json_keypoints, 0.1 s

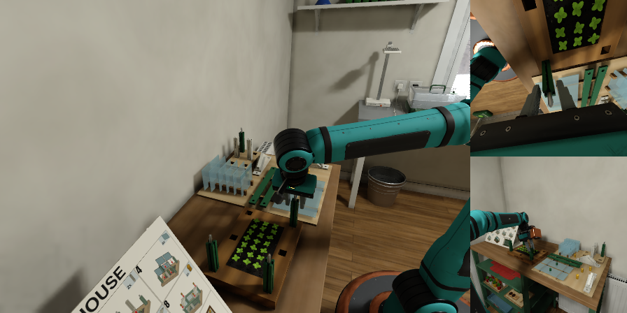R 483 53 121, -4 -34 -94, 99 -10 0, 32. Camera 423 697 620, 31 -83 -47, -94 -33 -4
{"arm": {"points": [487.6, 93.3, 234.1, 456.9, 55.2, 121.4, 509.0, 50.0, 121.2]}}

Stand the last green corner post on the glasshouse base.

{"arm": {"points": [489.0, 91.4, 270.1, 458.4, 53.3, 157.4, 510.4, 48.0, 157.2]}}
